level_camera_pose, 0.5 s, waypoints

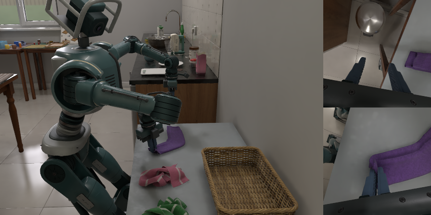R -43 619 1112, 14 98 11, 77 -18 61, 5. L 48 524 1483, 0 100 -1, 7 -1 -100, 51. Base. Camera 1395, 0 36 93, 100 1 0
R489655528514598511577482561005 L512631621500600499507499400051 B500500500

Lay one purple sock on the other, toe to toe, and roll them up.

R500640542500599489563509577000
